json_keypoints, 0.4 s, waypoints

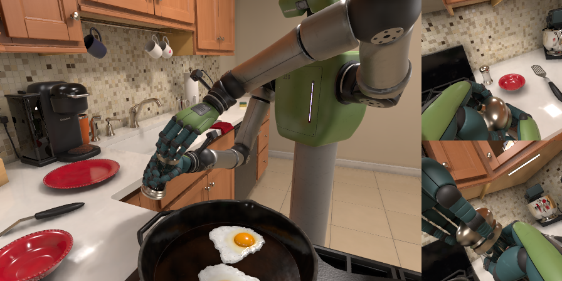R 623 85 1053, 50 85 -15, 79 -37 50, 0, tips 16 39 121, 20 58 122, 5 46 121, -12 52 119, -27 70 109. L 582 66 1113, 40 -27 -88, -82 -53 -21, 54, tips 16 -16 124, 21 -85 125, 4 -85 125, -13 -77 121, -28 -82 110. Camera 758 624 1313, -43 -85 -30, -89 46 -3
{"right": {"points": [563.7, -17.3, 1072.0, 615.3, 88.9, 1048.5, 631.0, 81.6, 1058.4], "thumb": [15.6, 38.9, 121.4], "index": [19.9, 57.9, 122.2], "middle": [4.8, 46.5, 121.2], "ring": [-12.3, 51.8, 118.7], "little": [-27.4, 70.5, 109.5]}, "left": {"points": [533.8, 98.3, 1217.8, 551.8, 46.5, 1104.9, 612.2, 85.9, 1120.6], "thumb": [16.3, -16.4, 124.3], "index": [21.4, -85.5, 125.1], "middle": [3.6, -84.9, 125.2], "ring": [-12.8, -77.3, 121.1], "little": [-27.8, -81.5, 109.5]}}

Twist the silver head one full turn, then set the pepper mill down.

{"right": {"points": [561.9, -16.9, 1071.5, 613.9, 89.2, 1048.0, 629.6, 81.8, 1057.9], "thumb": [16.8, 63.2, 111.2], "index": [19.9, 46.1, 118.6], "middle": [4.8, 45.7, 120.8], "ring": [-11.6, 49.9, 118.6], "little": [-26.9, 69.3, 109.4]}, "left": {"points": [532.7, 97.7, 1219.1, 556.4, 73.6, 1100.2, 606.8, 59.1, 1128.0], "thumb": [17.2, -55.6, 111.3], "index": [20.3, -64.9, 123.2], "middle": [4.6, -69.5, 122.1], "ring": [-12.6, -75.9, 120.9]}}
